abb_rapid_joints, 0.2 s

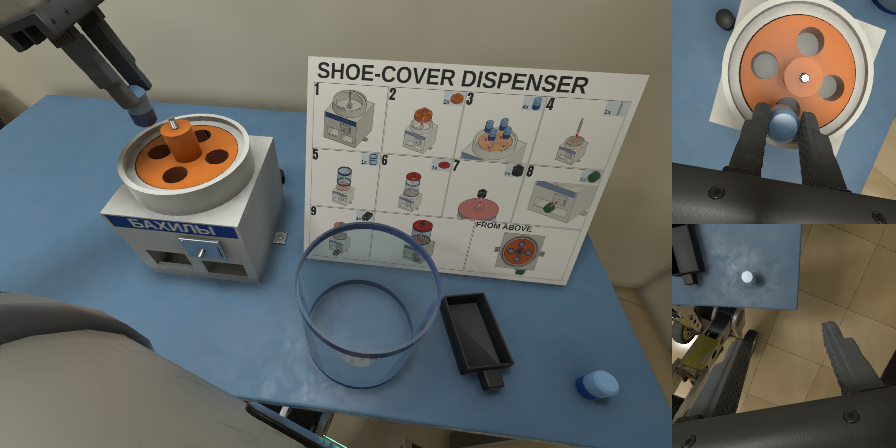R joints 132 95 -91 131 -66 108 11, 275 -338 293, 22 14 -97, 53 -85 0, 60. L joints 125 93 -97 114 -69 103 -41, 325 385 265, 13 -25 -96, -92 -39 -2, 24. Torso joints 303. Base. Head 24 52. Camera 108 31 449, 56 25 -79, 41 -91 0
T_ROB_R: MoveAbsJ [132.3,95.0,-90.9,131.1,-65.8,107.5,10.7], vmax, fine, tool0;
T_ROB_R: g_MoveTo 59.9;
T_ROB_L: MoveAbsJ [124.7,93.3,-97.1,113.9,-69.2,102.8,-40.8], vmax, fine, tool0;
T_ROB_L: g_MoveTo 24.2;
Set_torso [303.0];
Set_base [0.0,0.0,0.0];
Set_head [24.0,51.9];

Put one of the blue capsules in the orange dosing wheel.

T_ROB_R: MoveAbsJ [132.4,94.8,-90.7,130.9,-65.6,107.7,10.8], vmax, fine, tool0;
T_ROB_L: MoveAbsJ [124.2,95.6,-99.2,114.0,-67.2,101.2,-47.2], vmax, fine, tool0;
T_ROB_L: g_MoveTo 0.0;
Set_torso [301.4];
